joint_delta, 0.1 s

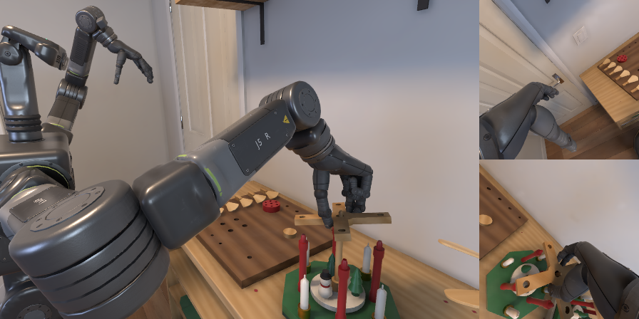R joints 133 76 -110 95 80 -74 15, 498 -481 196, 0 -19 -98, 100 1 0, 46, tips 15 15 124, 23 78 125, 6 75 125, -10 42 56, -22 42 51. L joints 152 57 -81 95 105 -115 42, 330 303 452, 0 0 -100, -100 0 0, 96, tips 15 12 123, 21 -106 124, 4 -106 125, -13 -107 122, -28 -104 102. Torso joints 249. Base. Camera 113 -785 437, 49 83 -27, 86 -52 -4

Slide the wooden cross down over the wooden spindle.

R508504488490522510488485t501515498i500493499m499492498r500500500l500500500 L502498501498500499499500 T499 B500500500
